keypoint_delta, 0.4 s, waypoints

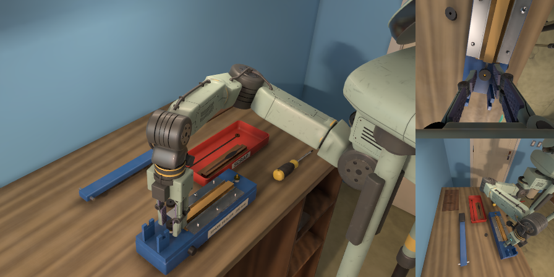R -55 699 673, 0 100 0, 88 0 -47, 33. Base. Camera 793, 2 57 82, 100 -4 0

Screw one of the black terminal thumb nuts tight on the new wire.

R501500499499499452500499550 B500500500
